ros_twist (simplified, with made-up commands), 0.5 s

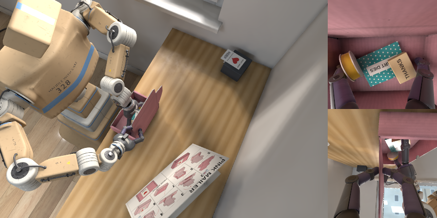R 485 -71 131, 3 79 -62, -100 4 0, 2, tips 0 -13 142, 0 6 141. L 435 1 10, 25 -1 -97, 0 -100 1, 126, tips 0 84 140, 0 -84 141. Base. Camera 721 -278 1152, -16 32 -93, 88 47 1

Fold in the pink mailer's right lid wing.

right_twist: {linear: {x: 0.009, y: 0.005, z: 0.001}, angular: {x: 0.00, y: 0.01, z: -0.01}}
right_gripper: {position: 0.000}
right_thumb: {thumb_x: 0.000, thumb_y: 0.014, thumb_z: -0.005}
right_index: {index_x: 0.000, index_y: -0.019, index_z: -0.010}
left_twist: {linear: {x: 0.000, y: 0.000, z: 0.000}, angular: {x: 0.00, y: 0.00, z: 0.00}}
left_gripper: {position: 0.126}
left_thumb: {thumb_x: 0.000, thumb_y: 0.000, thumb_z: 0.000}
left_index: {index_x: 0.000, index_y: 0.000, index_z: 0.000}
cmd_vel: {linear: {x: 0.000, y: 0.000}, angular: {z: 0.000}}
